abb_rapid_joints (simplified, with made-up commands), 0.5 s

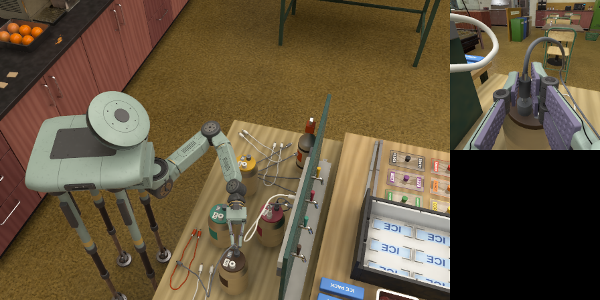R joints -49 98 83 128 23 16 57, 569 -346 269, -6 -99 -14, -100 6 -1, 15. Torso joints 540. Base. Camera 550 -1235 1822, 0 67 -75, 100 -4 -4
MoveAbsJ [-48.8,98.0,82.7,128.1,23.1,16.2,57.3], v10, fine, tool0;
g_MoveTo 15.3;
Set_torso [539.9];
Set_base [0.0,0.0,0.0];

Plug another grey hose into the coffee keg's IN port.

MoveAbsJ [-48.7,97.6,83.3,128.2,23.5,16.1,57.7], v10, fine, tool0;
g_MoveTo 0.0;
